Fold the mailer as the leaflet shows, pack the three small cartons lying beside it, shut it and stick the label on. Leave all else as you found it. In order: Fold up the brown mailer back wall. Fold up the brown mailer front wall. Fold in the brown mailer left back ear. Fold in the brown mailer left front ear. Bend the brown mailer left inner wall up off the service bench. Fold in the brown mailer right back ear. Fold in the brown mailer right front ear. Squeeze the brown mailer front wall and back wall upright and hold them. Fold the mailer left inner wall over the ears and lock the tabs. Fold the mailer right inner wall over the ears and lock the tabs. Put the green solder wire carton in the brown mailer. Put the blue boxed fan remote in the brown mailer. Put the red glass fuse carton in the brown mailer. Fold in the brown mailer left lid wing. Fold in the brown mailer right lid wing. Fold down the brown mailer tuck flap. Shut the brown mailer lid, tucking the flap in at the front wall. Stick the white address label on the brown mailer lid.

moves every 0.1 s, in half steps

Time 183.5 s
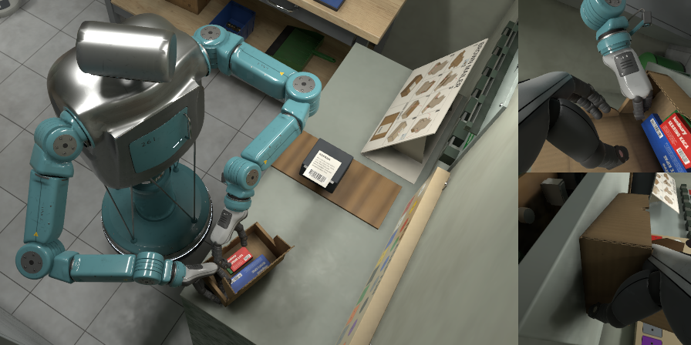C563 R501837327555562444576492565005t514533625i520552626m504554625e388816343 L509806347534588467563504577052t515487624i521420625m504418625e550762439

L511464494486470513500
L515464491484470513500
L514462489484470513500e503492506
L513464492484468513500
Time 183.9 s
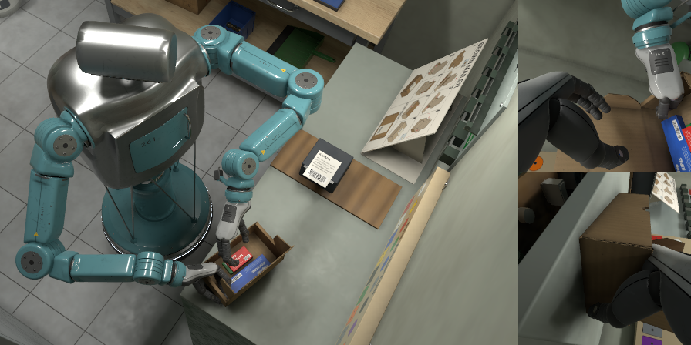C563 R501837327555562444576492565005t514533625i520552626m504554625e388816343 L511797346534587465544518588052t515487624i521420625m504419625e551761440

L513462492484468513500
L515464491484470513500
L515466491484470513500
L512468490484470513500
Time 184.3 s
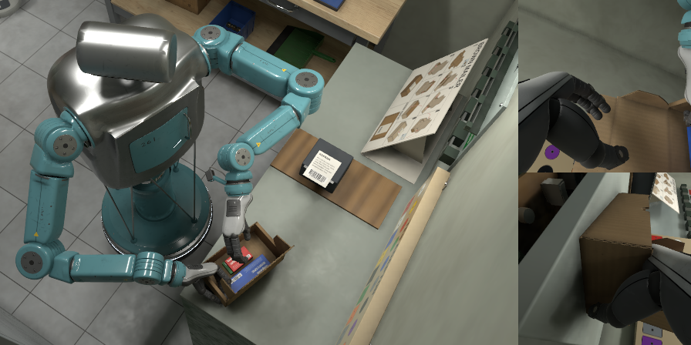C563 R501837327555562444576492565005t514533625i520552626m504554625e388816343 L514790345534586462521532592052t515487624i521420625m504419625e551761440

L512472488484470513500
L514476485484468513500
L513480483484468513500e487498482
L513480483484470513500
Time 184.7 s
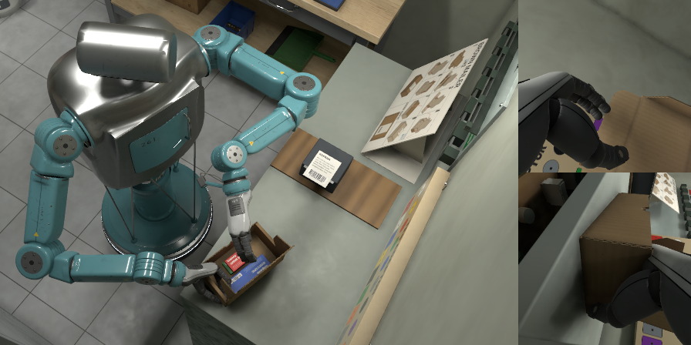C563 R501837327555562444576492565005t514533625i520552626m504554625e388816343 L516784342534585460496544590052t515487624i521420625m504419625e549761438

L513480483486470513500
L513480483486470513500
L513482481484470511500
L515482481484468511500
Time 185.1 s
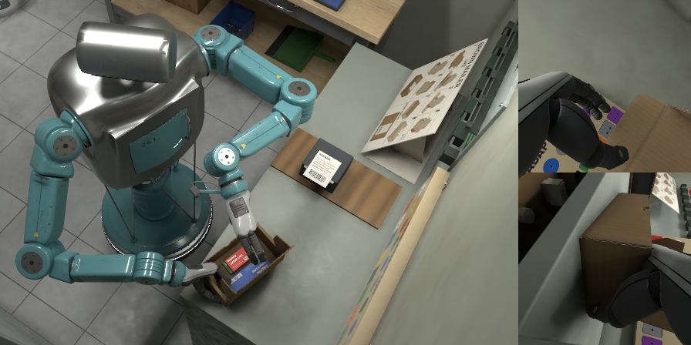C563 R501837327555562444576492565005t514533625i520552626m504554625e388816343 L519779339535584458473552581052t515487624i521420625m504419625e546762433

L515484481484468513500
L518488476484470513500
L525498471484470513500
L527506469486470511500e473506475
